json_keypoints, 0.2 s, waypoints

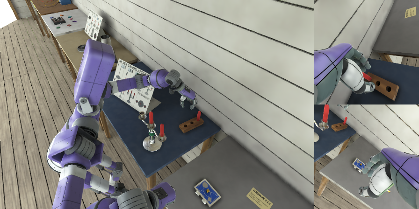R 380 -421 333, 1 -1 -100, 82 57 0, 35, tips 14 22 124, 24 72 125, 6 72 125, -10 40 66. L 602 147 229, -1 0 -100, -97 23 1, 35, tips 15 -22 124, 23 -72 126, 7 -72 125, -10 -40 66. Base. Camera 352 -650 1035, 6 72 -70, 100 -9 -1
{"right": {"points": [379.5, -419.8, 453.3, 357.6, -436.3, 333.3, 402.7, -405.0, 333.3], "thumb": [14.5, 21.8, 124.3], "index": [23.9, 71.8, 125.2], "middle": [6.2, 71.8, 125.4], "ring": [-9.7, 40.4, 65.8]}, "left": {"points": [603.4, 146.6, 348.8, 575.5, 153.0, 229.0, 629.3, 140.3, 228.6], "thumb": [15.0, -21.6, 124.2], "index": [23.4, -71.9, 125.5], "middle": [6.5, -71.9, 125.4], "ring": [-9.9, -40.1, 65.7]}, "base": [0.0, 0.0, 0.000]}

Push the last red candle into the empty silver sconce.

{"right": {"points": [379.9, -419.8, 452.9, 358.0, -436.3, 332.9, 403.2, -405.0, 332.9], "thumb": [14.6, 21.9, 124.3], "ring": [-9.8, 40.9, 65.4]}, "left": {"points": [646.0, 166.0, 323.5, 618.6, 168.6, 203.4, 673.8, 164.0, 203.5], "thumb": [15.2, -20.9, 124.2], "ring": [-10.0, -40.7, 65.3]}}
